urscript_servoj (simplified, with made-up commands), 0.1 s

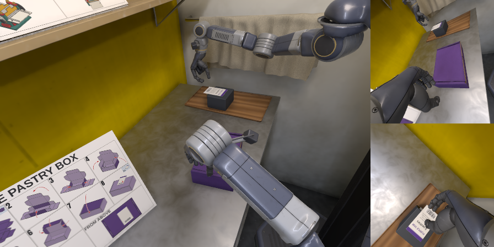R joints 57 77 -56 45 59 -97 -2, 505 -521 168, -47 20 -86, 83 -24 -51, 28, tips 15 25 125, 23 68 125, 7 68 126, -10 40 66, -21 39 60. L joints 37 60 -65 91 77 -80 -31, 489 72 164, 0 0 -100, -28 96 0, 31, tips 15 -24 124, 21 -70 126, 4 -70 126, -12 -70 122, -27 -73 109. Torso joints 636. Base. Camera 459 470 640, 15 -78 -61, -99 -9 -12
right: servoj([0.9966, 1.3403, -0.9743, 0.7770, 1.0307, -1.6849, -0.0374])
right: rq_move(181)
right: set_thumb([0.015, 0.025, 0.125])
right: set_index([0.023, 0.068, 0.125])
right: set_middle([0.007, 0.068, 0.126])
right: set_ring([-0.010, 0.040, 0.066])
right: set_little([-0.021, 0.039, 0.060])
left: servoj([0.6479, 1.0468, -1.1333, 1.5910, 1.3508, -1.4030, -0.5372])
left: rq_move(172)
left: set_thumb([0.015, -0.024, 0.124])
left: set_index([0.021, -0.070, 0.126])
left: set_middle([0.004, -0.070, 0.126])
left: set_ring([-0.012, -0.070, 0.122])
left: set_little([-0.027, -0.073, 0.109])
set_torso([0.636])
set_base([0.000, 0.000, 0.0000])

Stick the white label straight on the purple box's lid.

right: servoj([0.8941, 1.4201, -0.9852, 0.4753, 0.9883, -1.6440, -0.0653])
left: set_thumb([0.015, -0.023, 0.124])
left: set_index([0.021, -0.070, 0.125])
set_base([0.000, 0.000, -0.0001])
